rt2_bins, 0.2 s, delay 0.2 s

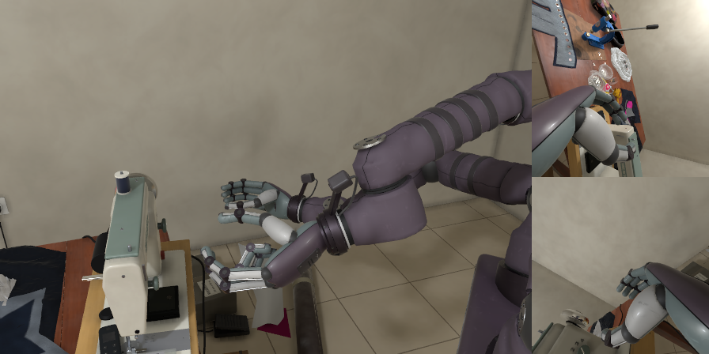R 727 -31 958, 80 60 1, 60 -80 -6, 70, tips 15 -1 140, 21 85 141, 4 84 141, -13 85 136, -27 88 121. L 522 331 1120, 100 2 0, 2 -81 58, 40, tips 15 -13 139, 23 -68 140, 6 -68 140, -9 -33 69, -22 -32 62. Camera 189 834 1512, 41 -80 -44, -89 -45 0

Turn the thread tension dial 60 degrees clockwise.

0 124 98 133 128 128 128 97 128 128 128 128 128 128 128 128 128 128 128 128 128 128 128 142 117 106 105 121 145 154 128 128 128 128 128 128 128 128 128 128 128 128 128 128 128
